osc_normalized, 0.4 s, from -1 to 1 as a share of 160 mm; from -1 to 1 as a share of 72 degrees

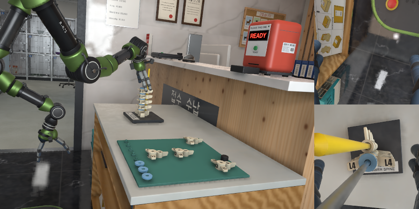R 614 206 937, 36 13 -92, 1 -99 -14, 126, tips 0 -74 146, 12 72 147, -12 72 147. L 165 227 548, 24 2 -97, -97 -7 -24, 126, tips 0 75 145, 12 -74 147, -12 -74 147. Base. Camera 172 -1076 1118, 38 90 -21, 93 -36 9

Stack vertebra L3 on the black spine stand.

[-0.191, -0.052, 0.053, 0.000, 0.000, 0.000, -0.93, 0.000, 0.058, 0.001, 0.000, -0.059, 0.001, 0.000, -0.055, 0.001, 0.000, 0.000, 0.000, 0.000, 0.000, 0.000, -1.00, 0.000, 0.000, 0.000, 0.000, 0.000, 0.000, 0.000, 0.000, 0.000, 0.000, 0.000, 0.000]
